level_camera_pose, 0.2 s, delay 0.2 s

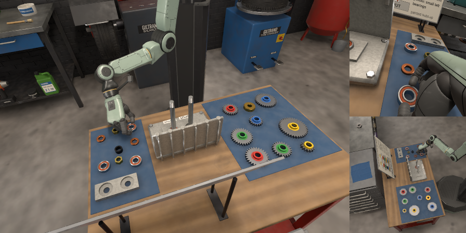R -230 658 599, 34 94 0, -1 1 -100, 24, tips 22 26 129, 22 85 131, 8 53 78, -14 50 70. Base. Camera 666, -4 70 71, 100 6 0
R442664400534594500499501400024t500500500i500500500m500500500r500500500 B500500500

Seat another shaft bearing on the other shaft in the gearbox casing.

R443661400534594500499501400009t501508497i502490497m500500499r500501498
